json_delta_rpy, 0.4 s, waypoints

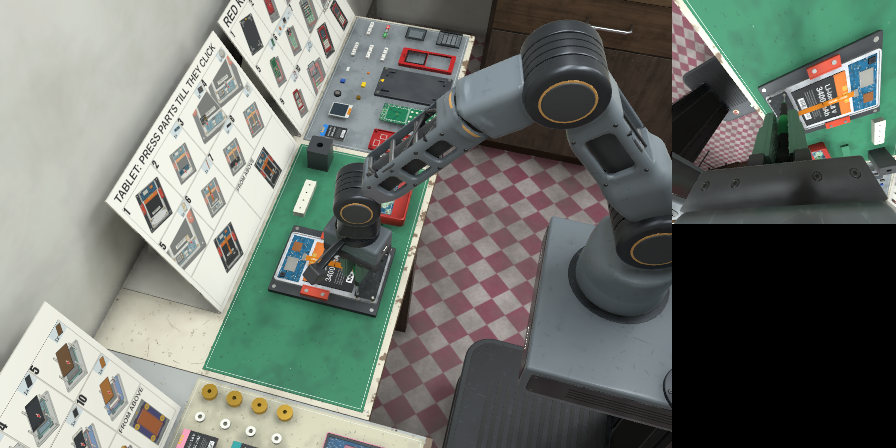R 472 89 110, 0 0 -100, 97 -24 0, 13. Base. Camera 294 742 1121, 19 -57 -80, -96 -30 -1

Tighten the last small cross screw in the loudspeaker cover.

{"arm": {"position": {"x": 1.0, "y": -1.2, "z": -2.1}, "rotation": {"roll": -0.2, "pitch": 0.0, "yaw": -55.3}, "grip": 0.07}, "base": {"forward": 0.1, "left": 0.0, "turn_left": 0.0}}
